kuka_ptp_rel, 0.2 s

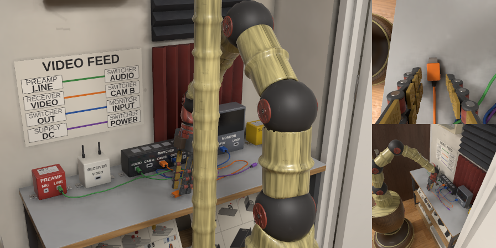R joints -9 6 37 94 16 50 -122, 512 138 812, -12 19 -97, 87 50 -1, 37. Torso joints 64. Camera -718 362 1498, 92 -18 -36, -19 -98 0

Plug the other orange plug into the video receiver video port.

PTP_REL {A1 0.04, A2 0.29, A3 0.19, A4 -0.12, A5 0.08, A6 -0.33, A7 -0.16}
